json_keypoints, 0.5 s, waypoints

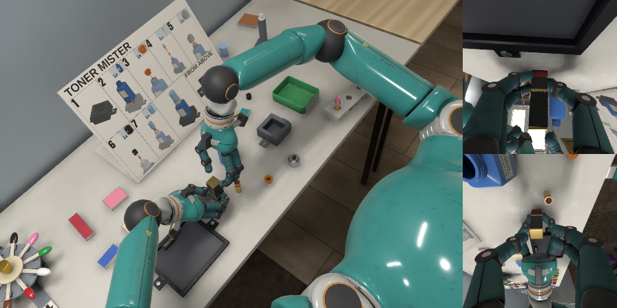R 478 120 906, -1 29 -96, -100 1 1, 37, tips 0 -27 145, 12 26 147, -12 26 146. L 485 142 823, -1 -73 -68, 100 -1 -1, 18, tips 0 17 145, 12 -18 146, -12 -18 146. Base. Camera 53 409 1665, 46 -37 -81, -76 -64 -14
{"right": {"points": [479.6, 85.0, 1021.0, 506.7, 119.7, 905.9, 450.1, 120.5, 906.7], "thumb": [0.0, -27.5, 144.9], "index": [11.5, 26.5, 146.5], "middle": [-11.5, 26.1, 146.4]}, "left": {"points": [487.0, 229.8, 904.9, 504.4, 142.0, 822.9, 466.3, 142.4, 823.2], "thumb": [0.0, 17.1, 144.9], "index": [11.5, -18.4, 145.6], "middle": [-11.5, -18.1, 145.6]}, "base": [0.0, 0.0, 0.000]}

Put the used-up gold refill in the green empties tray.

{"right": {"points": [460.4, 86.3, 1010.6, 488.7, 88.2, 890.6, 431.9, 88.6, 890.6], "thumb": [0.0, -27.1, 144.9], "index": [11.5, 26.6, 146.5], "middle": [-11.5, 26.2, 146.3]}, "left": {"points": [487.3, 229.8, 904.2, 497.4, 142.0, 822.2, 473.8, 142.3, 822.4], "thumb": [0.0, -14.1, 127.9], "index": [11.5, 9.1, 132.0], "middle": [-11.5, 9.6, 131.8]}, "base": [-0.2, -0.1, 0.000]}
